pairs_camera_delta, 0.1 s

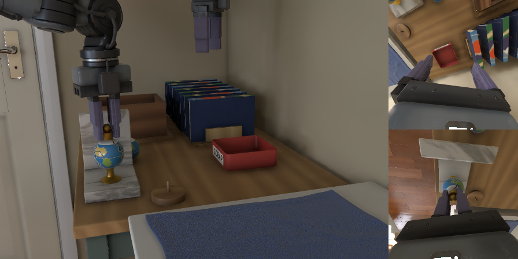R -163 4 730, 2 96 27, 86 -16 48, 21. L 34 -191 888, 2 96 27, 31 -26 91, 94. Base. Camera 312, -2 -96 -27

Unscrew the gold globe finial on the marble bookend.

R: position x=+1 y=+0 z=+0 rotation rx=-0.7 ry=-26.2 rz=-7.2 grip=-20 | L: position x=+0 y=+0 z=+0 | base forward=+0 left=+0 turn_left=+0.0
